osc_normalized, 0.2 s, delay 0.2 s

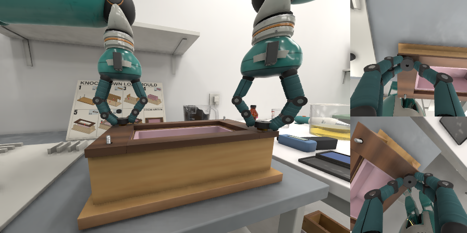R 451 -139 129, 1 -1 -100, -43 -90 0, 22, tips 0 -19 145, 12 20 146, -12 19 147. L 457 166 129, -1 1 -100, 38 -92 -1, 21, tips 0 18 145, 12 -20 146, -12 -19 147. Base. Head 7 9. Camera 196 11 173, 98 11 -15, 12 -99 0

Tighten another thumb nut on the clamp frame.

[-0.001, -0.010, 0.000, 0.007, 0.002, -0.694, 0.90, 0.000, 0.000, 0.000, 0.000, 0.010, 0.002, 0.000, 0.010, 0.004, -0.008, 0.001, 0.001, -0.014, 0.002, -0.692, 0.91, 0.000, 0.000, 0.000, 0.000, -0.006, 0.000, 0.000, 0.000, 0.000, 0.000, 0.000, 0.000, 0.000, 0.000]
